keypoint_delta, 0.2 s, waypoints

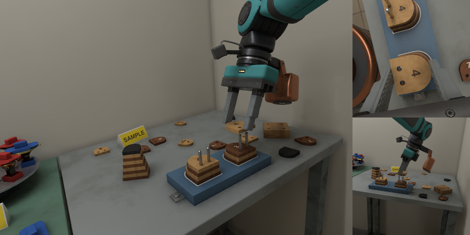R 120 155 450, -32 93 -19, -51 0 86, 52. Camera 263, -3 28 96, 99 11 0

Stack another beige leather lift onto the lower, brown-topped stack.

R500503499495500510506500492
